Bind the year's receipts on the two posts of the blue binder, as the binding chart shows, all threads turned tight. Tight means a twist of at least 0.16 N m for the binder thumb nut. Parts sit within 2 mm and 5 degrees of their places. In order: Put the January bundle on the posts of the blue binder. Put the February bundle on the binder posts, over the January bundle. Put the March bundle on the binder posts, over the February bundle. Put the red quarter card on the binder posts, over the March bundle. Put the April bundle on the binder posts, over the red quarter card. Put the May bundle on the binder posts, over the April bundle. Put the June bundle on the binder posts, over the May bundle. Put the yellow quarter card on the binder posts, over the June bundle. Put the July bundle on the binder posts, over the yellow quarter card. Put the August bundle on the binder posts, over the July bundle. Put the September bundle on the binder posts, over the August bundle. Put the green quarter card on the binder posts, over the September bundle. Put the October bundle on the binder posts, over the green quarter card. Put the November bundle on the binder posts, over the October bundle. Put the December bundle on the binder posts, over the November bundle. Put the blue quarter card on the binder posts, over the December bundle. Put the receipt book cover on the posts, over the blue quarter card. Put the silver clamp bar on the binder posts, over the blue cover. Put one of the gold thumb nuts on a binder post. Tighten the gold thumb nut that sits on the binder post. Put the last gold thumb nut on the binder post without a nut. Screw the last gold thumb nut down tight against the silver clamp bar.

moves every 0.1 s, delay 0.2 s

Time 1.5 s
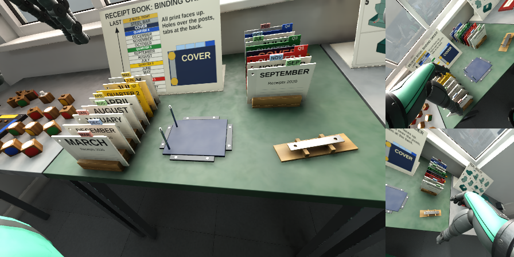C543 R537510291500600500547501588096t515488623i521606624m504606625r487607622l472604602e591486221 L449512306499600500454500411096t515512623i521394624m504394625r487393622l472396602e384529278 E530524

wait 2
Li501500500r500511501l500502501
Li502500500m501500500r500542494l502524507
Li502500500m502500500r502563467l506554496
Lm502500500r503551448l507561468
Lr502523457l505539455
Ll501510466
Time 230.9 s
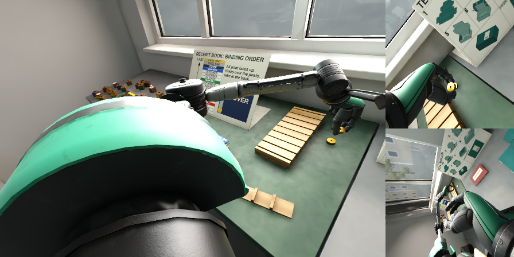C537 R591528222446474580556560557019t515530624i524564625m506564625r490540566l478539559e547535107 L594599353500600500410500456019t515470624i523437625m506436625r490457556l478458551e487553349 E573534

Lt501488497 B500499530
Lt501487497i499507498m500506498 B500499545
B500500557
Lt501488497 B500501566
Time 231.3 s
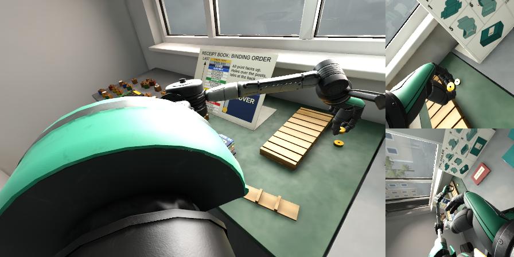C537 R591528222446474580556560557019t515530624i524564625m506564625r490540566l478539559e547535107 L594599353500600500410500456018t514470624i524438625m506436625r490457556l478458551e487553349 E573534

B500500570
Lt501490498i499506499 B500500570
Lt501491498i499505499m500505498 B500500567
Lt501492498 B500500559
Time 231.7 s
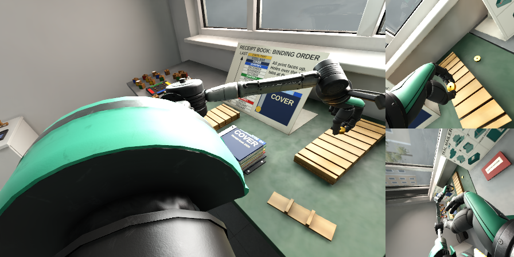C537 R591528222446475580556560557019t515530624i524564625m506564625r490540566l478539559e547535107 L594599353500600500410500456018t514470624i524438625m506436625r490457556l478458551e487553348 E573534

Lt501493498i499504499m500503499 B500500547
Lt501494499i499503499 B500500533
Lt501496499i499502499m500502499r500500501l500500501 B500500517
Lr500500502
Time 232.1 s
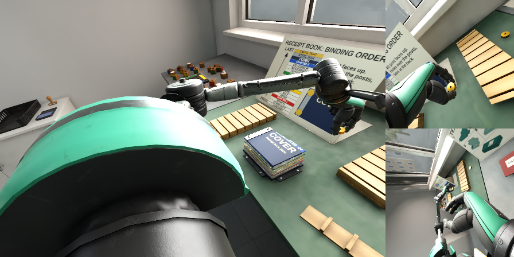C537 R591528222446474580556560557019t515530624i524564625m506564625r490540566l478539559e547535107 L594599353500600500410500456018t514470624i524438626m506436625r490457556l478458551e487553349 E573534

Li500502499l501501502
Lt500494498i500503499r500501502
Lt500492498i500504499m500503499r500500501
Lt500491498m500504499r500500499l500499499
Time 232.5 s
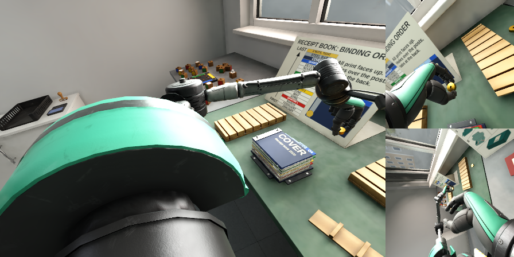C537 R591528222446474580556560557019t515530624i524564625m506564625r490540566l478539559e547535107 L594599353500600500410500456019t515471624i524438625m506436625r490458557l478459552e487553349 E573534

Lt501489497i499505498m500505498r500499498
Lt501490497
Lt501491498i499505499l500500499
Lr500499499
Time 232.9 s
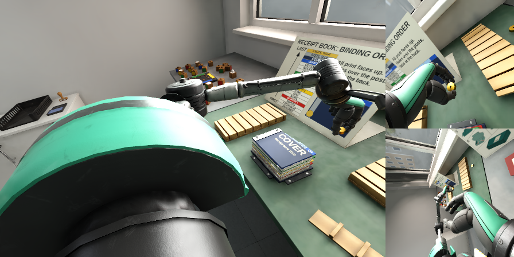C537 R591528222446474580556560557019t515530624i524564625m506564625r490540566l478539559e547535107 L594599353500600500410500456018t515470624i524438625m506436625r490458557l478458552e487553349 E573534

Lt501490497
L496499502500503500500
L484496508500512500500t501491498
L471493514499521500500t501492498
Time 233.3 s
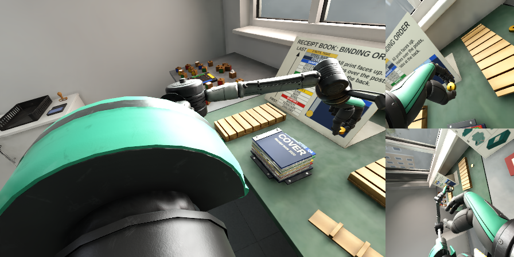C537 R591528222446474580556560557019t515530624i524564625m506564625r490540566l478539559e547535107 L594599353500600500410500456018t515470624i524438625m507436625r490457556l478458551e487553349 E573534

L460491520499528500500t501491498
L454489523499532500500t501490497
L452488525500534500500t501489497
L453489524500534501500t501490497
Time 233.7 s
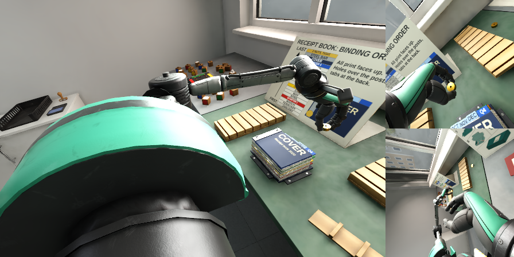C537 R591528222446474580556560557019t515530624i524564625m506564625r490540566l478539559e547535107 L583597358500600500402500482018t515470624i524438625m507436625r490457556l478458551e475547350 E573534

L455490523499534501500
L461495519498533500500
L476506511499527500500
L490514504499519500500t501489497i498506498
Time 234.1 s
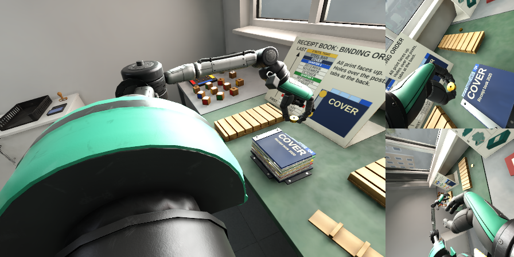C537 R591528222446474580556560557019t515530624i524564625m506564625r490540566l478539559e547535107 L564592368499600501405499531018t515470624i524438626m507436625r490457556l478458551e464538349 E573534

L498512501499511501500m500506498
L499506500m500505498
Lt501492499i499504499m500504499
L499500500500501500500t501492498
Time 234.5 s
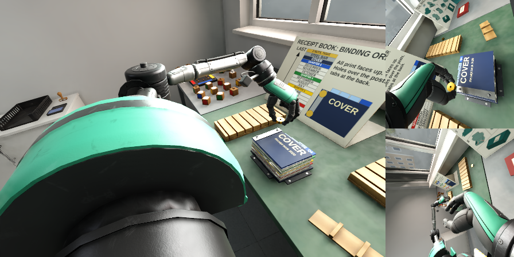C537 R591528222446474580556560557019t515530624i524564625m506564625r490540566l478539559e547535107 L557596371500600500418500558018t515470624i524438625m507436625r490457556l478458551e466540350 E573534

hold
Lt501493498
Lm500503499
Lt500494499i500504499
